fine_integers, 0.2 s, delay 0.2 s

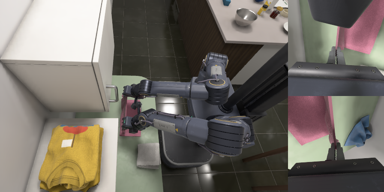R 580 -79 905, 45 -33 -83, 88 0 48, 3. L 581 124 905, 47 -13 -87, -88 0 -48, 3. Base. Camera 564 425 1735, -10 -51 -85, -100 4 9
57969,-7907,90537,18839,17342,1551,297,58124,12412,90535,-19515,20241,-6300,270,0,0,0

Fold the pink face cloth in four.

54602,-7722,88120,18741,17540,2793,0,54762,12860,88169,-19191,19866,-6629,0,21,0,0
